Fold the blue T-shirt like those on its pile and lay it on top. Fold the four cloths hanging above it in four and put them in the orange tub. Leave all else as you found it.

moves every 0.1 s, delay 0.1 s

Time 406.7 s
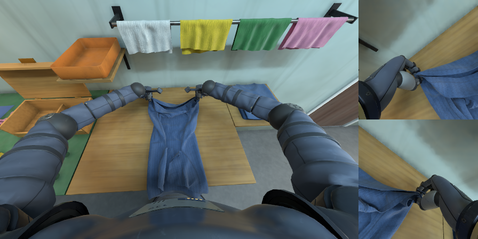C554 R529641395499600507495493600000t516542622i521557625m504556624r488553622l472555609e586579310 L451641391500600507505507400000t516457622i520442625m504442624r488446622l472444609e403579301 E497554

R500519508491500499500 L500519508491500500500
R500514505493500499500 L499514505493500500500
R500510503495500500500 L500510503495500499500
L500505501
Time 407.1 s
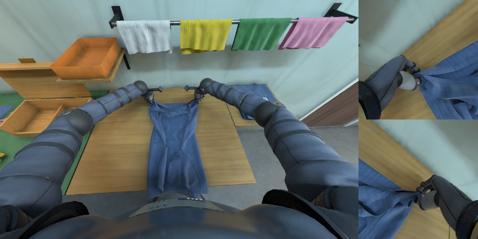C554 R529649398501600492495508600000t516542622i521557625m504556624r488553622l472555609e575580313 L451649394500600492505492400000t516457622i520443625m505442624r488446622l472444609e413580305 E497554

R500501500
hold
hold
hold
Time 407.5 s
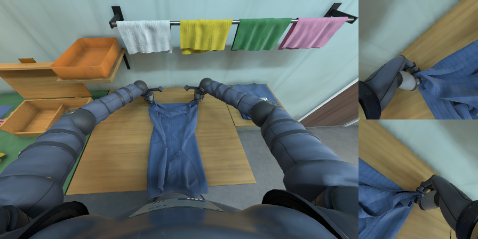C554 R529651398500600490495510599000t516542622i521557625m504556624r488553622l472555609e573580313 L451651394501600490505490401000t516457622i520443625m505442624r488446622l472444609e414581306 E497554

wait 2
R501497500 L498496500
R503493500 L496493500
R505489501 L492489501
R507487502e507491502 L489487501e490491500
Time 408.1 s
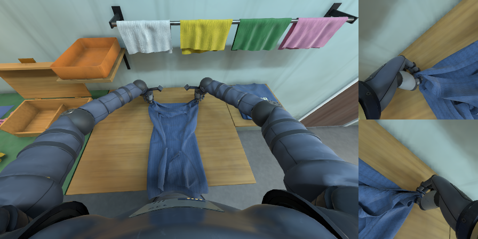C554 R529649398500600490495510599000t516542622i521557625m504556624r488553622l472555609e574580313 L450649394501600490505490401000t516457622i520443625m505442624r488446622l472444609e413580305 E497554

R509488503 L486488502
R510491504 L485491503
R510497506 L483497504
R511503507 L484502505
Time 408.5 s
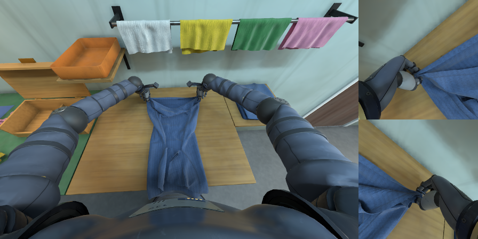C554 R533645400500600490495510599000t516542622i521557625m504556624r488553622l472555609e577576314 L445645395501600490505490401000t516457622i520443625m505442624r488446622l472444609e410577305 E497554

R510508507 L485508506
R508511507 L488512506
R505513505 L492513504
R504513503 L495513503
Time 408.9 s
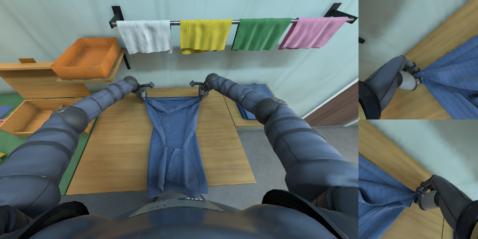C554 R537647402500600490495510599000t516542622i521557625m504556624r488553622l472555609e575577314 L439647398501600490505490401000t516457622i521443625m505442624r488446622l472444609e411578305 E497554

R503510502 L496511502
R502507502 L498507501
R503504501 L497504500500499501500
hold
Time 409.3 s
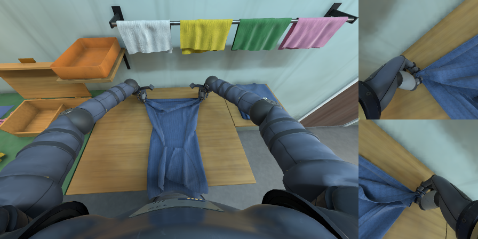C554 R537652404500600490495510599000t516542622i521557625m504556624r488553622l472555609e571580314 L438652399501600490505490401000t516457622i521443625m505442624r488446622l472444609e414580306 E497554

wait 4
R502500500
R502501500
R502504500 L499503500
R501507500 L499507500t501493497i500507498
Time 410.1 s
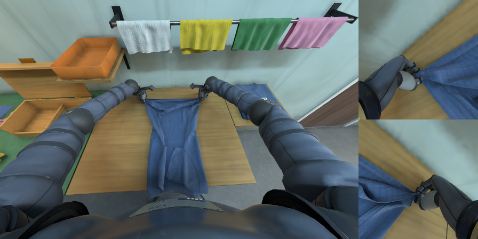C554 R537652404500600490495510599000t516542622i521557625m504556624r488553622l472555609e571580314 L438652399501600490505490401000t516457622i521443625m505442624r488446622l472444609e414580306 E497554

Rt500506498i500494498m500499500r500501500l500501500 Lt500495498i500506498m500502499
Rt499497501i500499500m500503501r500505500l500505500 L499502499t500496499i500505499m500501500
Rt499491502i500503500m500505501r500507500l501507500 Lt500499500i500503499r500498500l500499500
Rt499490502i500503500m500505501r500507500l500507500 Lt499505502i500499500m500498501r500495500l500495500
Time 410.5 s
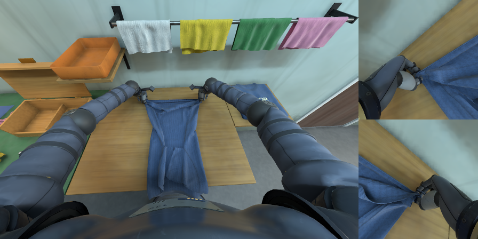C554 R537654404500600490495510599000t516542622i521557625m504556624r488555622l472557609e570580314 L438654399501600490505490401000t516457622i521443625m504442624r488446622l472444609e415581306 E497554

Ri500504501m500503501r500504500l500504500 Lt499509502i500497500m500497500r500493500l500493500
Rt500497501 Lt499509502m500497501
hold
Rt500498500i500502500m500503500r500503500l500503500 Lt500505500i500496500m500497500r500496500l500496500
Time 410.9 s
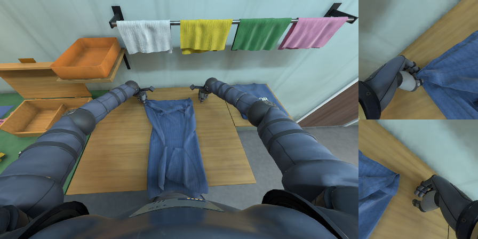C554 R537654404500600490495510599014t515532624i521561625m504561625r488561622l472563609e571580314 L438654398500600490505490401009t515465624i521440625m504440625r488440622l472438609e415581305 E497554

hold
Rm500502500r500502500
L500500500
Rt500497500i500503500m500502500r500502500l500502500 Lt500503500i500498500m500497500r500498500l500498500
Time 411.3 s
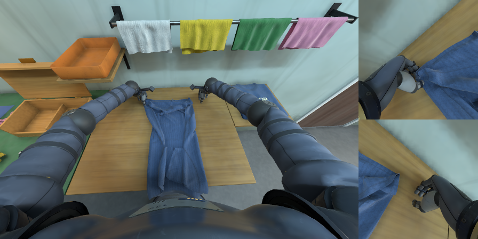C554 R537654404500600490495510599018t515531624i521563625m504563625r488564622l472566609e571580314 L438654398500600490505490401017t515469624i521437625m504437625r488436622l472434609e415581306 E497554

Li500498500r500498500
Rm500502500r500502500 Ll500498500
hold
Rt500497500i500503500m500503500r500503500l500503500 Lt500503500i500497500m500497500r500497500l500497500
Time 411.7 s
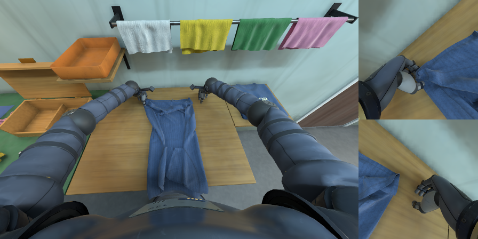C554 R537654404500600490495510599023t515528624i521566625m504565625r488566622l472568609e571580314 L438654398500600490505490401022t515472624i521435625m504434625r488434622l472432609e415581306 E497554

hold
hold
hold
Rt500498500i500502500m500502500r500502500l501503500 Lt500503500i500498500m500498500r500498500l500497500
hold
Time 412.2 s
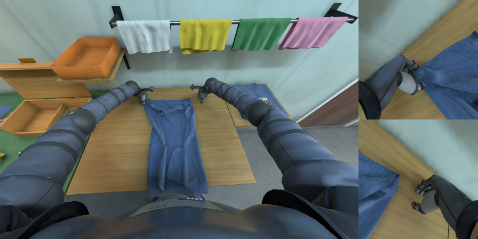C554 R537654404500600490495510599028t515525624i521569625m504568625r487569622l472571609e571580314 L438654398500600490505490401028t515475624i521432625m504431625r488431622l472429609e415581306 E497554

Rr500502500 Ll500498500
hold
Rt500498500i500501500m500502500r500501500 Li500499500m500499500r500499500l500499500
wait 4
R501495500r500501500l500501500 L499495500t500501500i500499500m500499500r500499500
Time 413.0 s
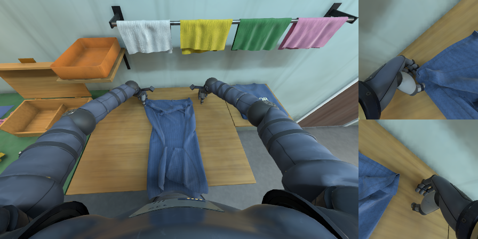C554 R537654404500600490495510599034t515522624i521571626m504572625r487571622l473573609e571580314 L438654398500600490505490401033t515477624i521429625m504429625r488429622l472426609e415581306 E497554

R502489500t500499500i500501500l500502500 L497488500l500499500
R505481500 L495481500
R506477499 L494477499t501501500
R509476498501500500500 L494475497502500500500
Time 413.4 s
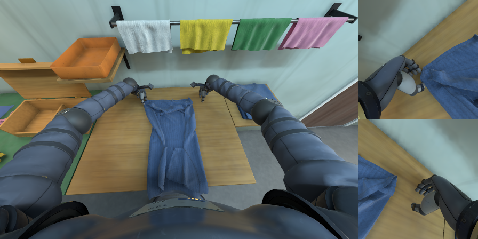C554 R539648404500600490495510599035t514522624i521572626m504572625r487572622l473575609e573579314 L436649398500600490505490401034t514478624i521428625m504428625r488428622l472425609e412579305 E497554

R510477496503500500500e525489496 L493477495503500500500e477489494
R510480494505500500500 L493480494504500500500
R509483492505500500500 L490478495506500500500
R505485493505500500500 L488480495507499500500
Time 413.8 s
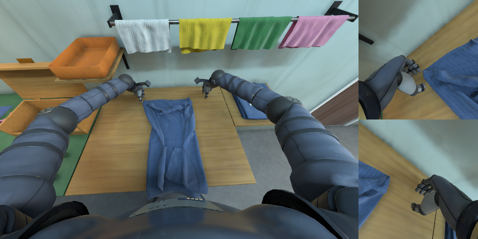C554 R543638401500600496495504600036t514521624i521572626m504572625r487572622l473575609e585574310 L434639396500600496504496400035t515478624i521428625m504428625r488428622l472425609e400575301 E497554

R501489494504500500500 L487489494
L490497497502499500500
hold
hold
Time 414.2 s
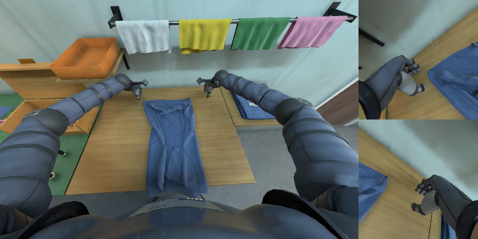C554 R544636401500600500495500600036t514521624i521572626m504572625r487572622l473575609e588573310 L433635395500600500505500400035t515478624i521428625m504428625r488428622l472425609e396574300 E497554

R497499500 L493502500
R498499500 L494502500
hold
R497499500
R496498500 L494502500
hold
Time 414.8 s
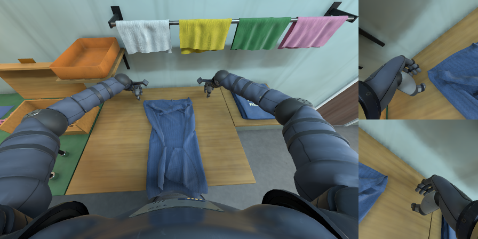C554 R544636401500600500495500600036t514521624i521572626m504572625r487572622l473575609e588573310 L433635395500600501505501400035t515478624i521428625m504428625r488428622l472425609e397574300 E497554

hold
hold
R490502500 L497504501499500500500
R482505500t501501500i500499500l500499500 L500507501
